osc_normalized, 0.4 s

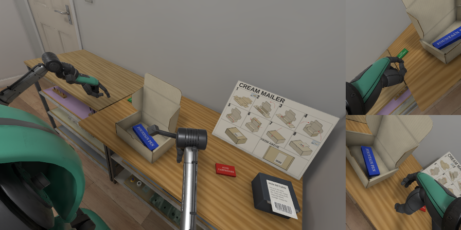R 462 -202 882, 5 1 -100, 91 42 5, 58, tips 15 10 124, 24 83 125, 6 83 125, -10 40 66, -21 39 60. L 423 268 887, 5 0 -100, -99 15 -5, 0, tips 33 -78 94, 28 -110 122, 5 -40 64, -10 -37 59, -22 -37 55. Base. Camera 96 -361 1354, 67 41 -62, 60 -79 14

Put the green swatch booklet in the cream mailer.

[0.025, -0.036, 0.009, -0.001, -0.003, 0.044, -0.22, 0.000, 0.000, 0.000, 0.000, 0.000, 0.000, 0.000, 0.000, 0.000, 0.000, 0.000, 0.000, 0.000, 0.000, 0.000, 0.000, 0.000, 0.000, 0.000, 0.000, 0.000, 1.00, 0.000, 0.000, 0.000, 0.000, 0.000, 0.000, 0.000, 0.000, 0.000, 0.000, 0.000, 0.000, 0.000, 0.000, 0.000, 0.000, 0.000, 0.000]
